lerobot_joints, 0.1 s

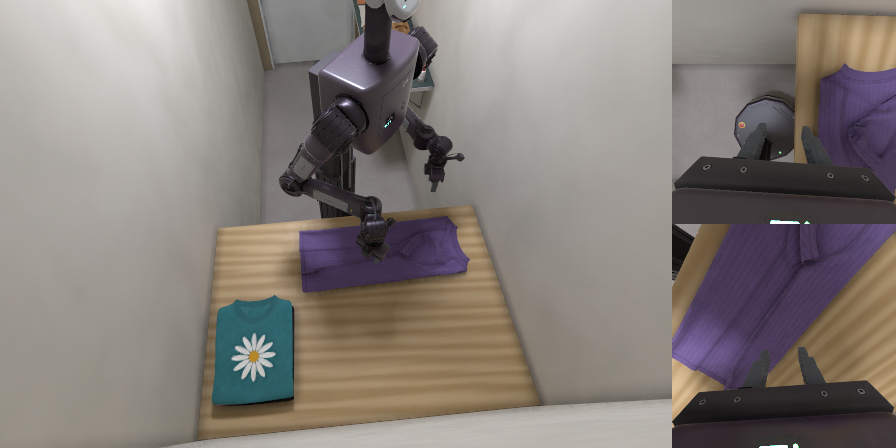R joints -31 12 -4 127 56 -99 -133, 270 -289 948, 0 0 -100, 100 -5 0, 40. L joints -32 13 -21 124 19 -84 42, 282 155 910, 8 -2 -100, 60 -80 7, 50. Torso joints 902. Base. Camera 504 -746 2075, -32 38 -87, 80 61 -3
{"right_j1.pos": -30.8, "right_j2.pos": 11.5, "right_j3.pos": -4.3, "right_j4.pos": 127.0, "right_j5.pos": 56.0, "right_j6.pos": -99.1, "right_j7.pos": -133.1, "right_grip.pos": 36, "left_j1.pos": -32.1, "left_j2.pos": 12.7, "left_j3.pos": -21.0, "left_j4.pos": 123.6, "left_j5.pos": 19.2, "left_j6.pos": -84.1, "left_j7.pos": 42.2, "left_grip.pos": 46, "t1.pos": 901.8, "forward.pos": 0.0, "left.pos": 0.0, "turn_left.pos": 0.0}

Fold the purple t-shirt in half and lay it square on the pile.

{"right_j1.pos": -30.8, "right_j2.pos": 11.5, "right_j3.pos": -4.3, "right_j4.pos": 127.0, "right_j5.pos": 56.0, "right_j6.pos": -99.1, "right_j7.pos": -133.0, "right_grip.pos": 36, "left_j1.pos": -30.0, "left_j2.pos": 11.4, "left_j3.pos": -20.4, "left_j4.pos": 121.7, "left_j5.pos": 15.1, "left_j6.pos": -83.8, "left_j7.pos": 36.6, "left_grip.pos": 46, "t1.pos": 901.8, "forward.pos": 0.0, "left.pos": 0.0, "turn_left.pos": 0.0}
